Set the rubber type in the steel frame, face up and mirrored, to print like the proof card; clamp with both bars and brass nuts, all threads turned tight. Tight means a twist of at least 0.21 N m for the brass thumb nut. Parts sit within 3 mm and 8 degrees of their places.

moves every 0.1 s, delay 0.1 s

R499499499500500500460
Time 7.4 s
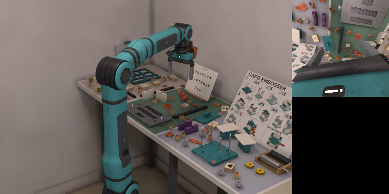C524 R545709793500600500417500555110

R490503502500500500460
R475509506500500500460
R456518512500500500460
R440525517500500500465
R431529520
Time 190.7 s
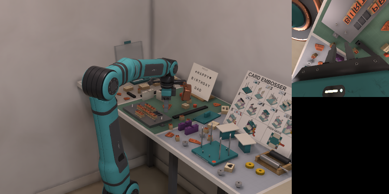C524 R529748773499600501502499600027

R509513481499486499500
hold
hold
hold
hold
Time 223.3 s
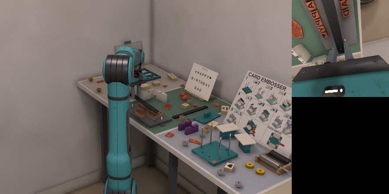C524 R487752819500600500416500445022

R496515493
R498509497
R500504498
hold
hold
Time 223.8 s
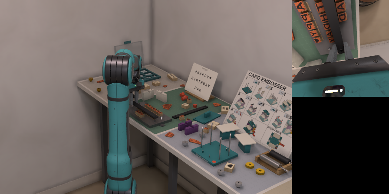C524 R485758816500600500418500442022

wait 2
R500501499
R499504500
R499506500
R500506499
R500504499
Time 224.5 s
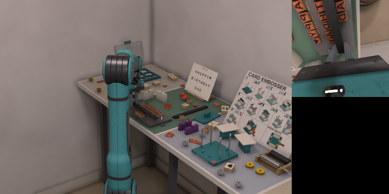C524 R485760817500600500418500442022

hold
hold
hold
hold
R500501499
R500504499
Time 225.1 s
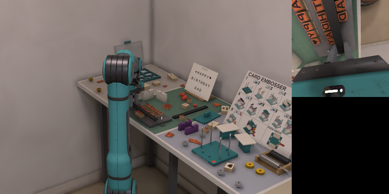C524 R485761817500600500418500442022

R500506499
R501506499
R501504498
hold
hold
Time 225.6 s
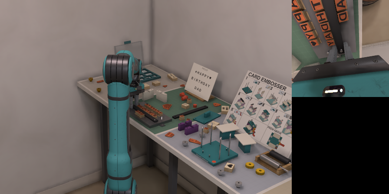C524 R485764817500600500418500442022

R500499499
hold
hold
R500499499500501500510
R500499499500500500507
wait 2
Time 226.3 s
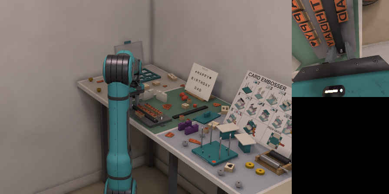C524 R485764817500600500418500443029

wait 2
R501482499
R505466499500499500500
R522454500500492500500
R541453501501483500500
R561466503500474500500
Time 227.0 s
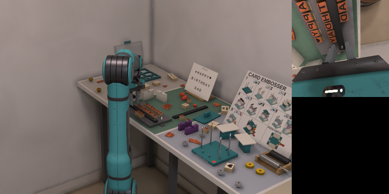C524 R487756817500600500420500441029

R573481504500467500500
R580493504500462499500
R583498504500458499500
R584498504500455499500
R584499504500454499500
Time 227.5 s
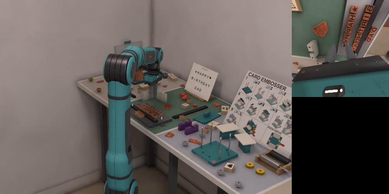C524 R514747819499600500453500412029

R585499505500453499500
R584500505500453499500
R584500504500455499500
R584500504500458499500
R583500504500462499500
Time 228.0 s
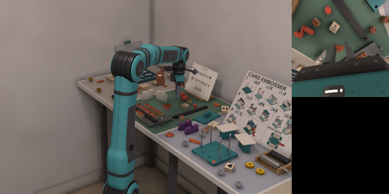C524 R548747821499600500516500401029

R579500504500467499500
R565501504500475499500
R549501503500483499500
R529501501
hold
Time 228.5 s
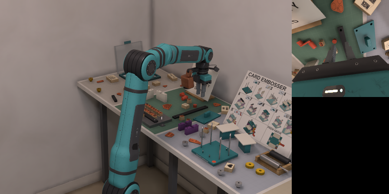C524 R577748823499600500556501417029

hold
R501499500
R500499500
hold
hold
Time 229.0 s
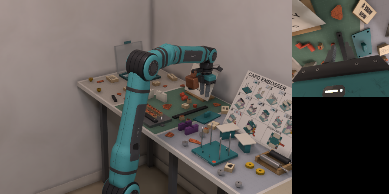C524 R581748823500600500558500419029

hold
hold
R498499500
hold
hold
R499499500
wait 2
R499510500
R498522500
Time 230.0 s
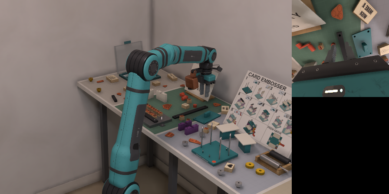C524 R581748824500600500558500419029

R498534500
R499539499
R499536499
R499530499
R499523499
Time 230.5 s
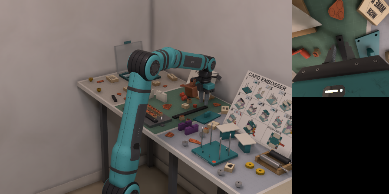C524 R580762824500600500558500419029

R499517499
R499510499
hold
hold
hold
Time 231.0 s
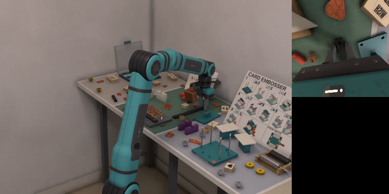C524 R580768824500600500558500419029

R500499499500500500471
hold
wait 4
R499488500
R499477500
R499466500
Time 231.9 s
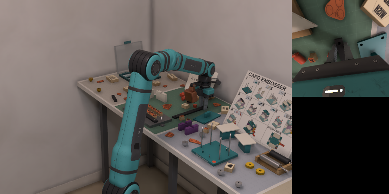C524 R580767824500600500558500419022

R499461499
R500461499
R500463499
R500470499
R499477500
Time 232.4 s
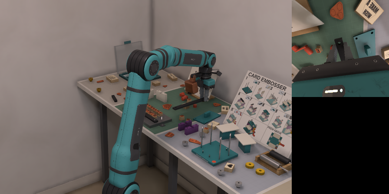C524 R580753824500600500558500419022

R499486499
hold
hold
hold
hold
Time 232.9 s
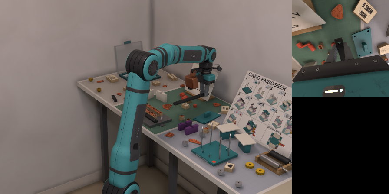C524 R580748824500600500558500419022

R497498498500501500500
R493499496500503500500
R486499491500507500500
R478499486500512500500
R469498480500518500500
R462498476500524500500
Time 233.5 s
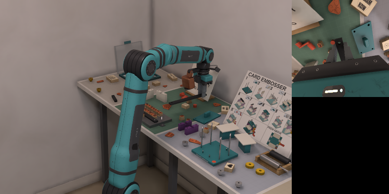C524 R576748821500600500551500414022

R458498472500530501500
R455498471500534501500
R454499470500537501500
R454499470499539501500
R454499470500541501500
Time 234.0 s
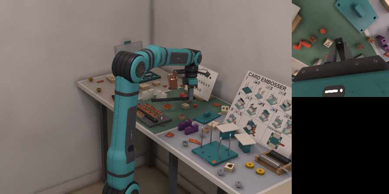C524 R559748810500600500509500400022

R454498471500542500500
R454498471500542500500
R454499470500541500500
R453500470500539501500
R454501470500536501500
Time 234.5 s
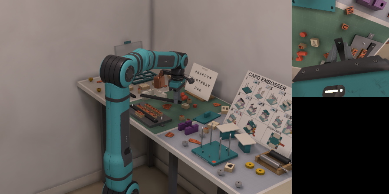C524 R540748798501600500453500412022

R456504471500532501500
R459508473500528501500
R466515478500521500500
R473520482500515500500
R482522488500509500500
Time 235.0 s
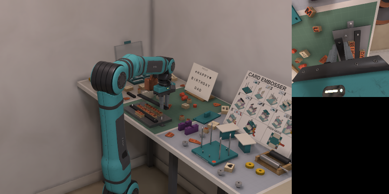C524 R524751788500600500422500438022

R489520492
R494515496
R497509498
R499504499
R500501499501500500500
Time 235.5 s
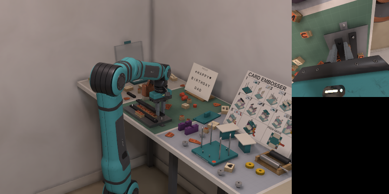C524 R520758785500600499418500442022

hold
hold
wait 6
R500501499
R500504499
R500506499
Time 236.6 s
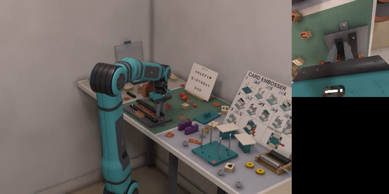C524 R520759785500600500418500442022

R500506500
R500504499
hold
hold
hold
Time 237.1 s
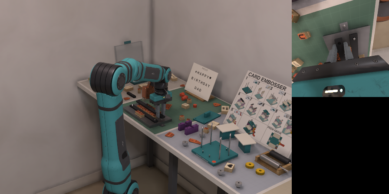C524 R521761785500600500418500442022

R500502499
R500505499
R500507499
R500507499
R500506499
hold
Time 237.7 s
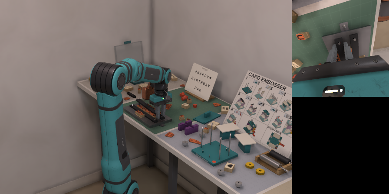C524 R520763785500600501418500442022

hold
hold
R500501499499500500510
R500501499499500500507
hold
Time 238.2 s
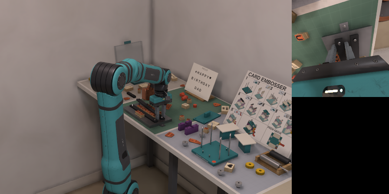C524 R521764785500600500418500442032

hold
hold
hold
R499499499500500500497
R499499499500500500496
R500499499500500500497
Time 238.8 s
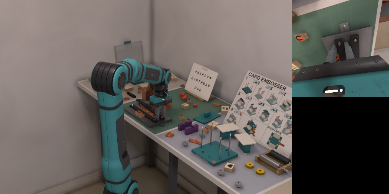C524 R520764785500600500418500442025

hold
R500499499501500500497
hold
hold
R500499499500498499500
R500499499500497499500
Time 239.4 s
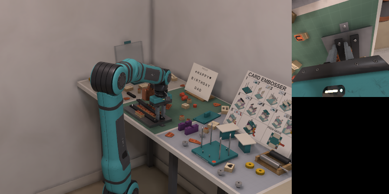C524 R520764785500600500418500442023

R500499499500497500500
R500499499500500500500
R500499500500505500500
R500499500500507500500
hold
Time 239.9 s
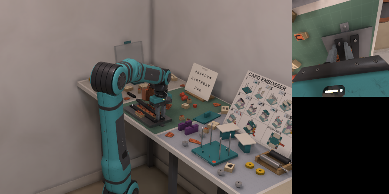C524 R521764785500600500419500442023

R499499499500501500500
R499499499500498500500
R499499499500497500500
hold
R500499499
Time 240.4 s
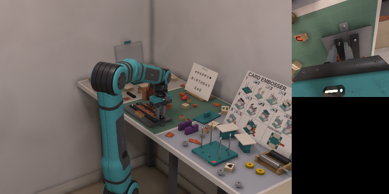C524 R520764785500600500417500444023

hold
hold
R500499499500500500507
hold
hold
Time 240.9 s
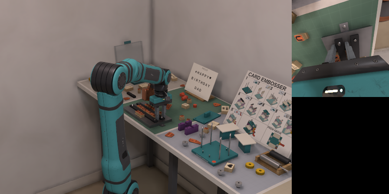C524 R521764785500600500418500443030

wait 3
R499483500
R496468503500499500500
R486455513500496500500
R474454526500492500500
R462465540500489500500
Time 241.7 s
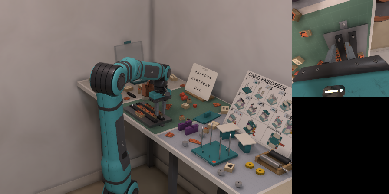C524 R519756786500600500419500442030

R452480549500486500508
R447492554500483500500
R444497557500481500500
R444499557501480501500
R443499558501479501500
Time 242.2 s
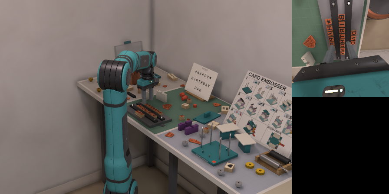C524 R501748805501600499432500427038

R444500558501478501500
R443500558500477501500
R444500557500476501500
R444500557500476500500
R444500557501476500500
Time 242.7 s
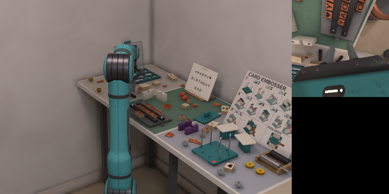C524 R479747828500600500457500410038

R444500557501477501500
R444500557500478501500
R445500557500479501500
R444500558500480501500
R445500557501481501500
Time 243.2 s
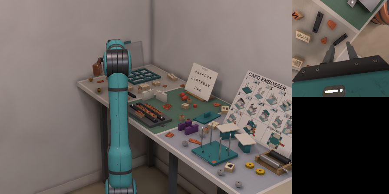C524 R456748852500600499487499401038

R446501555501483500500
R450504551501486500500
R460509540500489500500
R473513527500493501500
R485510514
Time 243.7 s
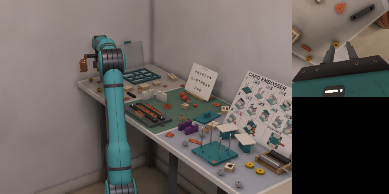C524 R435749874501600500510500401038

R494505506501498501500
hold
hold
hold
hold
hold
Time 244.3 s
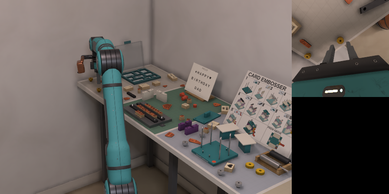C524 R432752877500600500514500401038

hold
hold
R501497498
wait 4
R499510499
R499522499
R499529499
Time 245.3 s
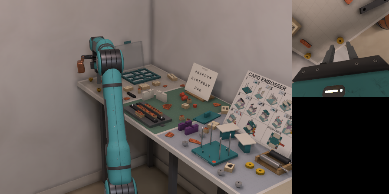C524 R432752877500600500514500401038

R499528498
R500523498
R500518498
R500511499
R500505499
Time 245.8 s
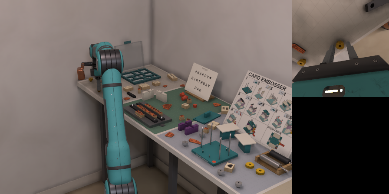C524 R431763877500600500514500401038

hold
hold
hold
R500498499500500500463
hold
hold
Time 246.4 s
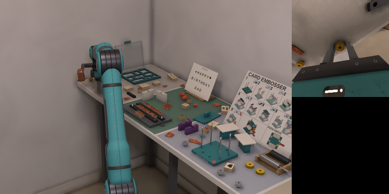C524 R431765877500600500514500401037

hold
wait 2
R500484499
R502468498
R507450491500496500500
R515443482500492500500
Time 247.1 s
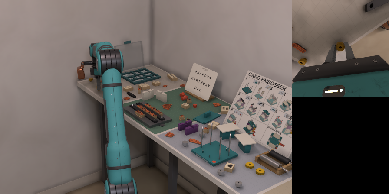C524 R431760877500600500514500401027

R527451468500485500500
R539467455500478500500
R547483446500472500500
R550492442500468499500
R552497441500466499500
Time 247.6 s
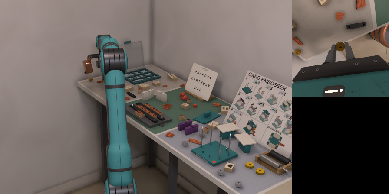C524 R444745863499600500540500408027

R552498440500464499500
R552499440499463500500
R552499440499463500500
R551499440500465499500
R551501441500467499500
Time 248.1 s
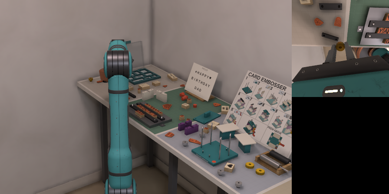C524 R465745839499600500579501439027

R547510445500471499500
R542521452499476499500
R529528466499483499500
R517528480
R508520491500496500500
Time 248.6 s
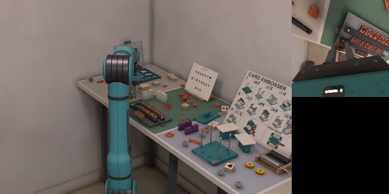C524 R482751820500600500595500470027

R503510496500498500500
hold
hold
hold
R500501499
R500503499
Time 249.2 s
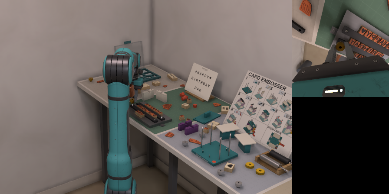C524 R483755819500600500596500473027

R500505499
R500505499
hold
R500501499
hold
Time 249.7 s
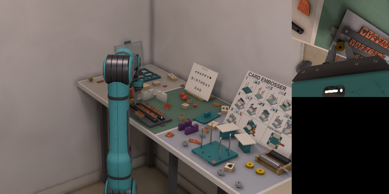C524 R483758819500600500596500473027

hold
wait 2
R500499499500522500500
R500499499500544500500
R500499499500561500500
R500499499501567500500
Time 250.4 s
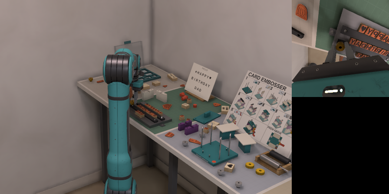C524 R483758819500600500589500455027

R500499499501569500500
R500499499500569500500
R500499499500569500500
R500499499500569500500
R500499499501570500500
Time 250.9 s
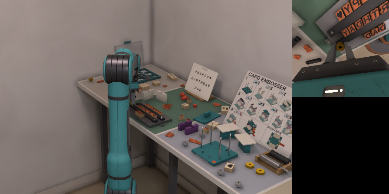C524 R483758819500600500516500401027

R500499499501570500500
R500499499500570500500
R500499499500570500500
R500499499500570500500
R500499499500570500500
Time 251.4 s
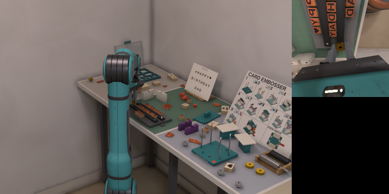C524 R483758819500600500427500432027

R500499499500570500500
R500499499500570500500
R500499499500570499500
R500499499500569499500
R500499499500569500500
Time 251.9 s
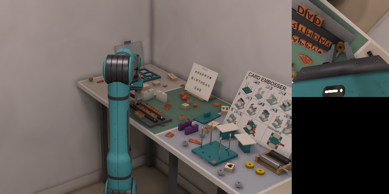C524 R483758819500600500403500523027

R500499499500570500500
R500499499500570500500
R500499499500570500500
R500499499500570500500
R500499499500570500500
